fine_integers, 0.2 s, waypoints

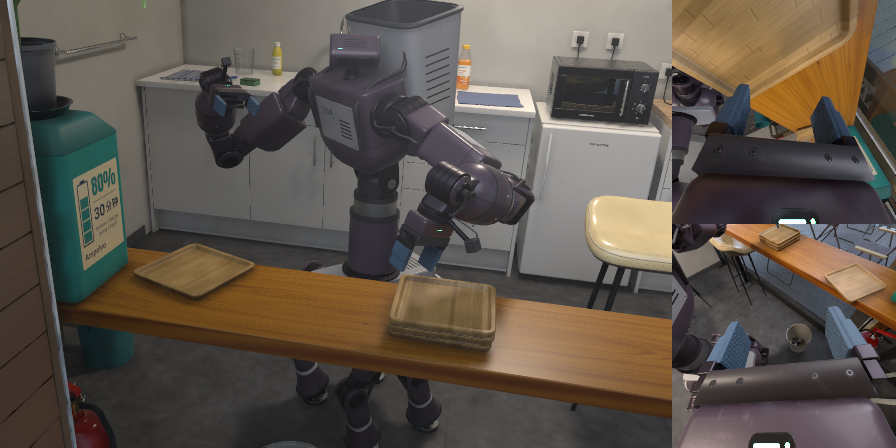R 461 -90 1166, -3 96 -28, 99 7 12, 94. L 444 692 1015, 28 -14 -95, 96 11 27, 76. Camera 1222 1597 1574, -51 -77 -38, -84 53 4
46057,-9032,116584,-13157,-15377,-11138,9400,44393,69245,101481,19104,20875,1271,7615

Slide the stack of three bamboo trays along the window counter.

46138,-9005,116549,-13167,-15374,-11128,9400,40455,74261,101106,17278,23201,484,8215
